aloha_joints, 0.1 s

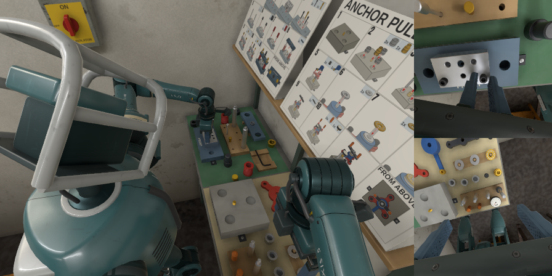R joints 116 33 -89 107 -65 98 -104, 383 -97 1122, 0 0 -100, 0 -100 0, 110. L joints 99 100 -109 116 -96 81 0, 302 470 894, 0 -1 -100, -29 -96 1, 19. Torso joints 387. Base. Camera 202 -268 1605, 9 72 -69, 99 -16 -3
[1.722, 1.754, -1.904, 2.031, -1.670, 1.421, -0.002, 0.17, 2.021, 0.572, -1.549, 1.866, -1.128, 1.708, -1.811, 1.00, 0.387, 0.000, 0.000, 0.000]

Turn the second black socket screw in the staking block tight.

[1.763, 1.750, -1.941, 2.029, -1.675, 1.431, 0.499, 0.17, 2.020, 0.572, -1.550, 1.866, -1.129, 1.707, -1.811, 1.00, 0.387, 0.000, 0.000, 0.000]
